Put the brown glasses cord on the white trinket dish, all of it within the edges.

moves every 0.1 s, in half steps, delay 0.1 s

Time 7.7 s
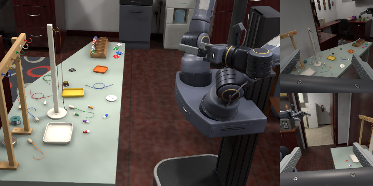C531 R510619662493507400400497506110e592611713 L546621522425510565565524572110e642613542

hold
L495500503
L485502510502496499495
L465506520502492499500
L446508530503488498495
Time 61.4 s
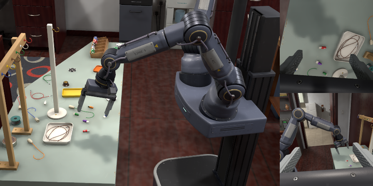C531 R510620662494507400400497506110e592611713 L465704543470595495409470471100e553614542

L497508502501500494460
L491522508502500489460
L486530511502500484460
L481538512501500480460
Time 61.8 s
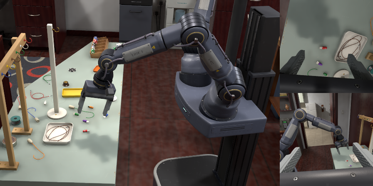C531 R510619662493507400400497506110e592611713 L464706544474597496408474471083e549616542

L480542513504500476460
L481544515504500476460
L483542514503500479460
L486540511504500483460
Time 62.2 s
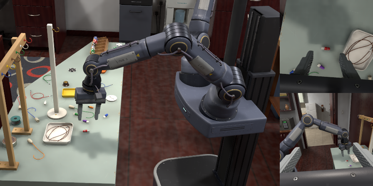C531 R510620662493507400400497506110e592611713 L459715547491600498405491471047e537627545

L489540509502500489467
L495536503501500494500
L498530501
L502522499
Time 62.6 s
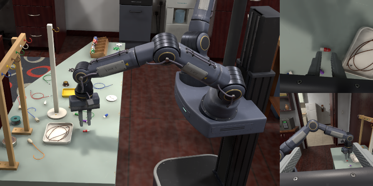C531 R510620662493507400400497506110e592611713 L456724549500600500404500471019e529636547

L502516499
L502512499
L503508501
L503504501
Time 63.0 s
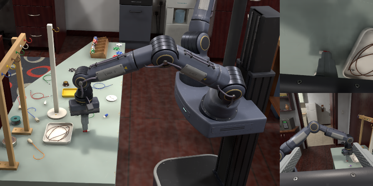C531 R510619662493507400400497506110e592611713 L456728549500600500404500471000e528638546

L502504499
L502504499
hold
L504500495
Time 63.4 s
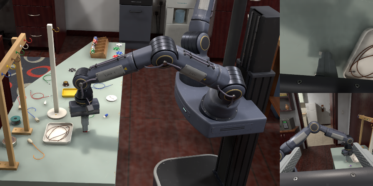C531 R510620662493507400400497506110e592611713 L456730549500600500404500471000e528639546

L505500492
L505500490
L503500491
L505500492
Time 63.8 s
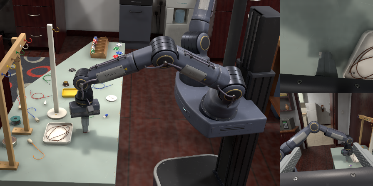C531 R510620662493507400400497506110e592611713 L456730548500600500404500471000e528639546

L504500495
hold
L502498499
L502496499
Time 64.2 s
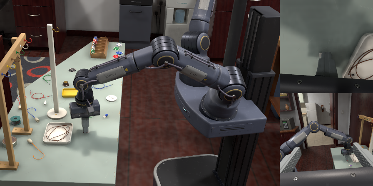C531 R510620662493507400400497506110e592611713 L457730547500600500404500471000e528639545

L502488499500500500510
L504468500499500506509
L508448497499500510540
L515436493496500517540
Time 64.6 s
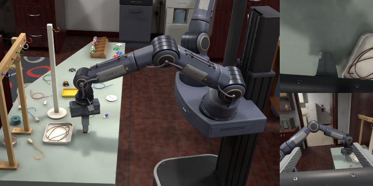C531 R510620662493507400400497506110e592611713 L457727547499600500404499471000e530637545

L521434489497500521540
L526436485497500525540
L528440480497500525540
L525450484497500521540
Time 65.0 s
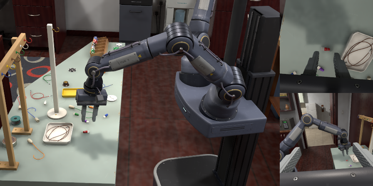C531 R510619662494507400400497506110e592611713 L461713545484599498406484471038e542623543

L519462488496500517540
L512474492498500511540
L508482495500500507529
L505490497
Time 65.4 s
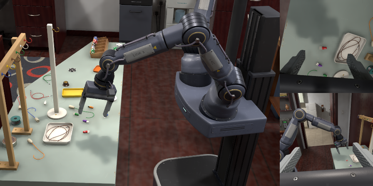C531 R510619662494507400400497506110e592611713 L465705542471596495409471471096e552615541

hold
hold
hold
hold
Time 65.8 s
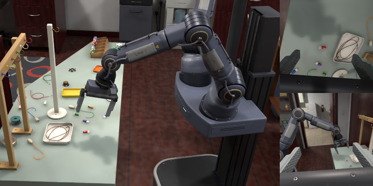C531 R510619662493507400400497506110e592611713 L465704542470595496409470471110e554614541

hold
hold
hold
hold
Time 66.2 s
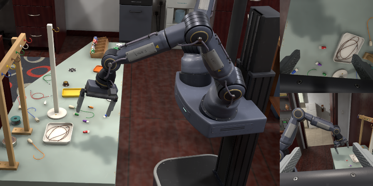C531 R510619662493507400400497506110e592611713 L465704542470595496409470471110e553614541

hold
hold
hold
hold
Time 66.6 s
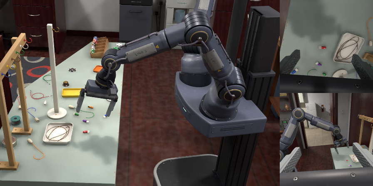C531 R510619662493507400400497506110e592611713 L465704542470595496409470471110e553614541

done
